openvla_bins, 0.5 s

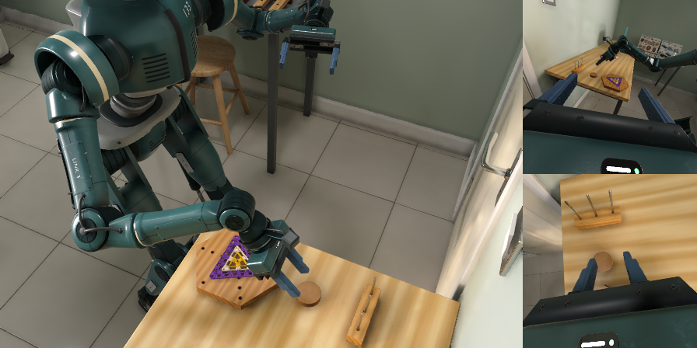R 73 213 1077, 56 70 44, -36 69 -63, 48. L 111 -262 1293, -19 80 -57, -98 -13 15, 110. Base. Camera 1834, 0 -68 -73

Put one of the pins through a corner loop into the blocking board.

185 160 102 118 140 107 62 128 128 128 128 128 128 255 128 128 128
